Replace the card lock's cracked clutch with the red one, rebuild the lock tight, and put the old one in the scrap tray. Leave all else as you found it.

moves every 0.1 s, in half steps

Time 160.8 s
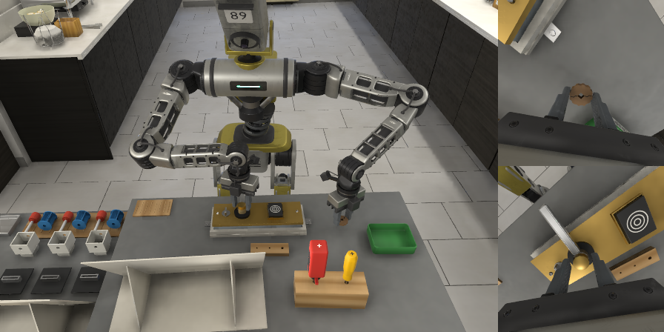C539 R482719471501600501593499463040e410669483 L566727459500600500587500550038e614642502

L595476453500502500500
L596478455
R500494500 L596478455499502498500
R500472500 L596478455
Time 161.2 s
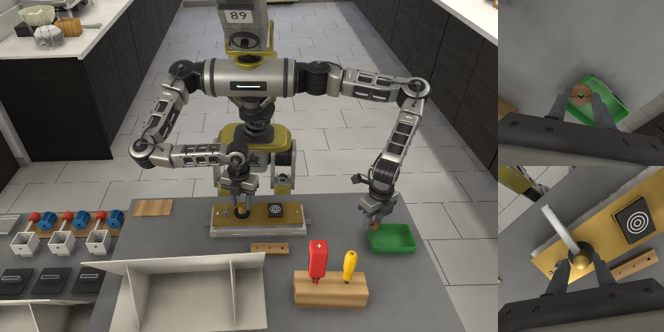C539 R481717471501600501593500464040e410668483 L586722449500600500587500549038e616640509

R495450503 L590482456500502500500e500492496
R473440522 L567504469e496494484
R448442539498500501500e451468507 L541524479499502498500e491502484
R440458543e444456511 L517520490
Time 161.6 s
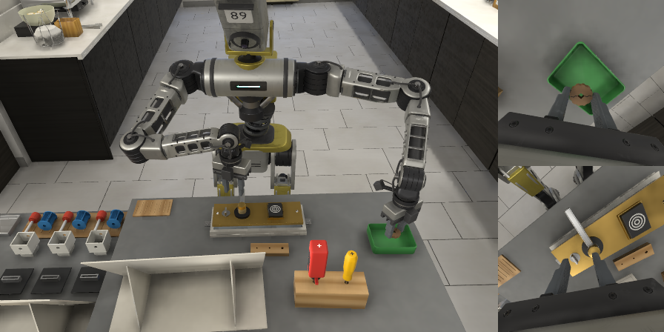C539 R474705477501600499593499464040e405663483 L599724442500600500588500547038e616639507

R450474538501500502500e450462513
R472490523e473480509
R491498508e490496503
R498500501
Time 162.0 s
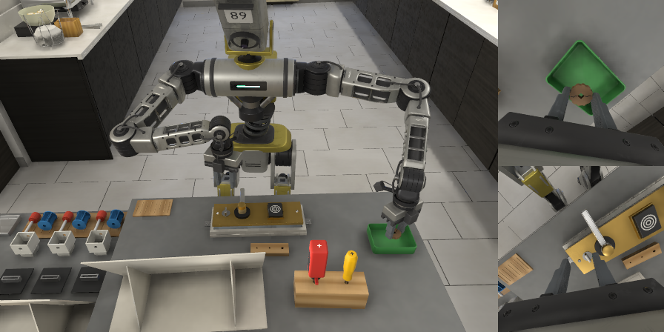C539 R469703481500600500593500464040e398658485 L599724442500600500588500547038e616640506

L500500500
L500502500
L501516502
L501532502
L499544503
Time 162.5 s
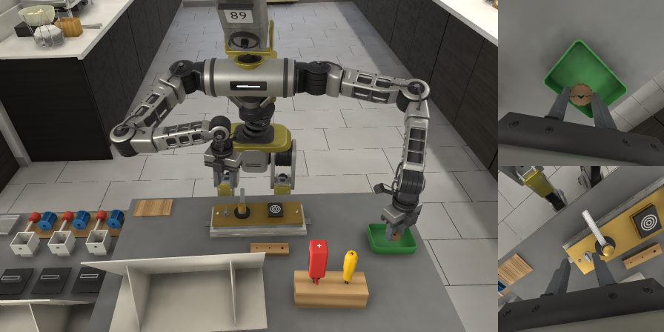C539 R469703481500600500593500464040e398658485 L599728443500600500588500547038e615641505

L499548503
L500540500
L500524500
L500510500
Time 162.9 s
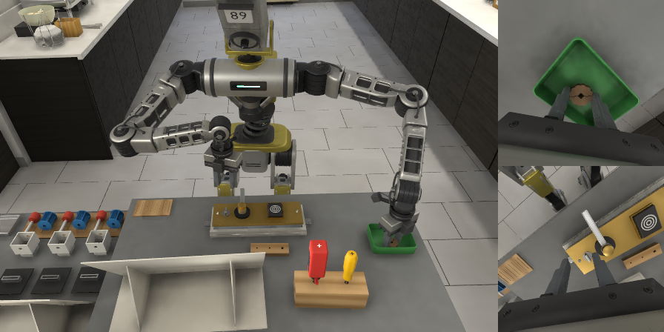C539 R469703481500600500593500464040e398658485 L599736443500600500588500547038e614643503

hold
hold
L500500500500500500510
L500500500500500500508
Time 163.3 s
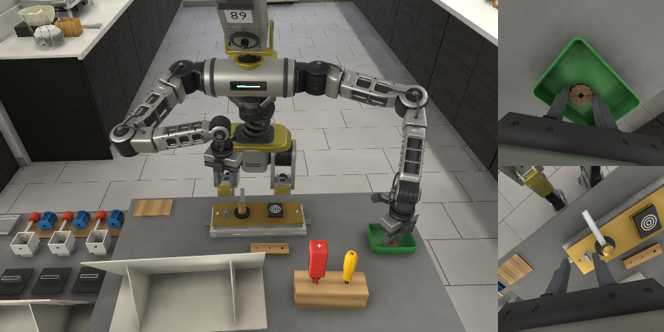C539 R469703481500600500593500464040e398658485 L599736443500600500588500547048e614643502

L500496500
L500474500
L498446501
L488420502
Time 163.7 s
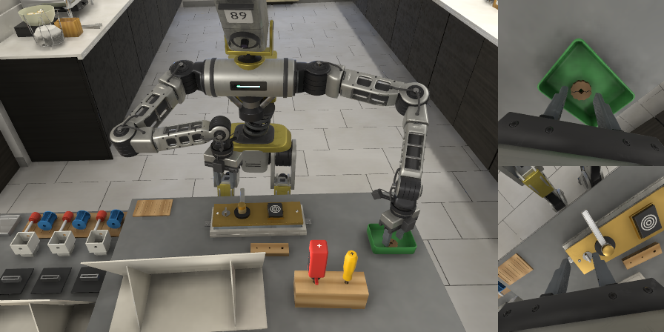C539 R469703481500600500593500464040e398658485 L599730443500600500588500548046e615641505

L470408508
L442420515
L417438520
L403446520
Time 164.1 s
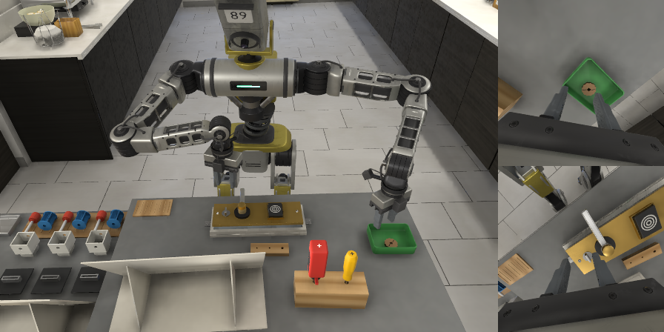C539 R469703481500600500593500464040e398658485 L587713446500600499588500547046e617638509

L404450522
L421458519
L441468513e494488481
L467482507e497490486
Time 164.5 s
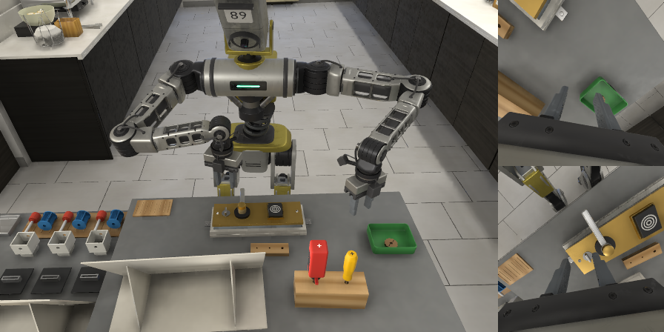C539 R469703481500600500593500464040e398657485 L570704450500600499588500547046e615636505

Le497496495
hold
hold
hold
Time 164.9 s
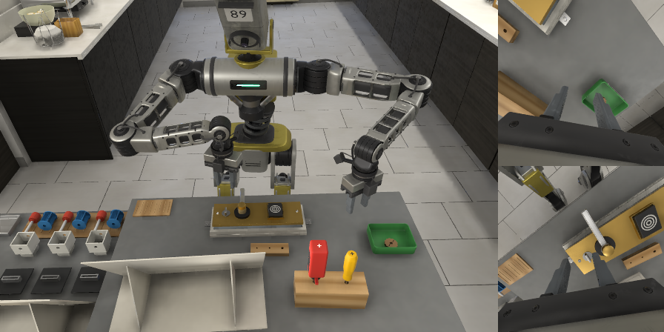C539 R469703481500600500593500464040e398657485 L569703450500600500588500547046e615636505

hold
hold
hold
hold
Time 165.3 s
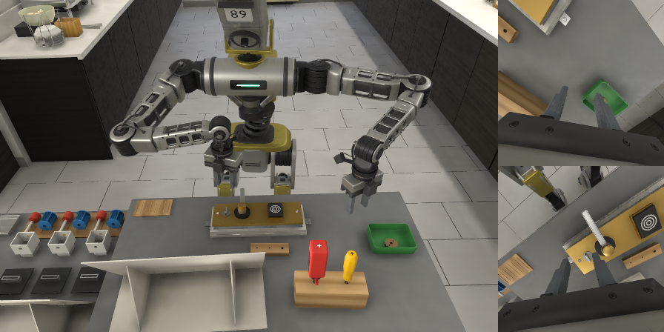C539 R469703481500600500593500464040e398657485 L569703450500600500588500547046e615636505

hold
hold
